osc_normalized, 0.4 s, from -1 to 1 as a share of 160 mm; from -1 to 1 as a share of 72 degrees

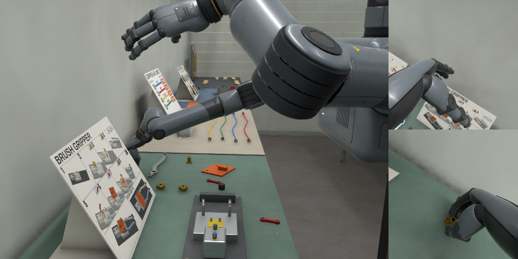R 695 -476 27, -1 0 -100, 97 -23 -1, 27, tips 17 25 123, 25 68 124, 6 69 124, -13 40 67. L 540 2 500, 49 -68 -55, -80 -60 4, 96, tips 17 13 122, 29 -106 123, 6 -107 125, -18 -107 121. Base. Camera 444 855 505, 1 -97 -23, -100 -1 0

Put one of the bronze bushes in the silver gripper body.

[0.000, 0.000, 0.000, 0.000, 0.000, 0.000, 0.70, 0.001, 0.033, -0.002, -0.002, -0.035, 0.000, 0.000, -0.043, 0.000, 0.000, 0.000, 0.000, 0.000, 0.000, 0.000, 0.000, 0.000, 0.000, -1.00, 0.000, 0.000, 0.000, 0.000, 0.000, 0.000, 0.000, 0.000, 0.000, 0.000, 0.000, 0.000, 0.000, 0.000, 0.000]
